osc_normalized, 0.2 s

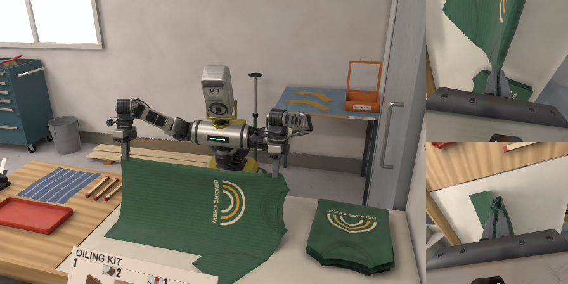R 520 -266 1060, 17 0 -99, -99 -1 -17, 6. L 517 355 1061, 17 1 -99, -99 0 -17, 4. Base. Camera 1726 554 1729, -86 -31 -40, -32 95 -4

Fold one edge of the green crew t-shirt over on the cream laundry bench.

[0.000, 0.000, 0.000, 0.000, 0.000, 0.000, 0.86, 0.000, 0.000, 0.000, 0.000, 0.000, 0.000, 0.98, 0.000, 0.000, 0.000]
